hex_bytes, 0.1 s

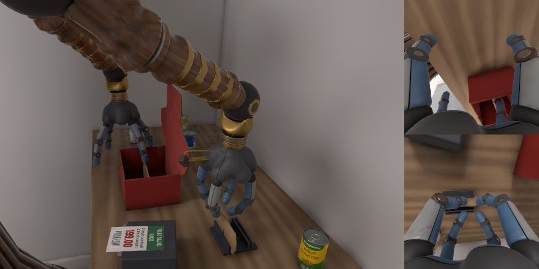R 74 446 651, -5 99 12, 45 -9 89, 36, tips 0 -28 178, 28 0 179, 0 28 179, -28 0 179. L -242 468 978, 10 99 -8, 67 0 74, 195, tips 0 110 179, 110 0 179, 0 -110 179, -110 0 179. Base. Camera 532, 2 37 93, 100 -6 0

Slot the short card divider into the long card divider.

7F67FB84F800800800D0B800800800800800800800800800800800800800800800800800800000800800800800800800800800800800800800800800800
